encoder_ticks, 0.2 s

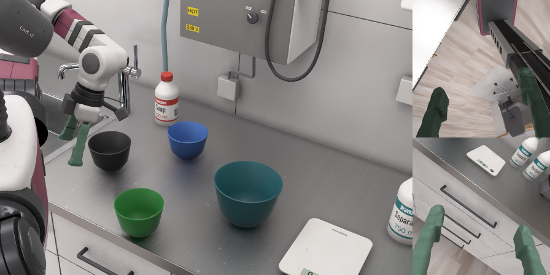R joints 14 44 64 -76 70 -100, 496 -309 1092, 49 72 -50, 87 -44 23, 100. L joints -9 112 139 -63 80 49, 160 281 1223, -36 -9 -93, 16 -99 3, 100. Torso joints 945. Camera 199 -745 1901, 22 81 -54, 97 -23 4
2203,2554,2776,1183,2839,911,100,1943,3321,3626,1334,2955,2609,100,945

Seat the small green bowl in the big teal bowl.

2204,2554,2776,1183,2839,912,100,1969,3147,3615,1239,3019,2643,100,944
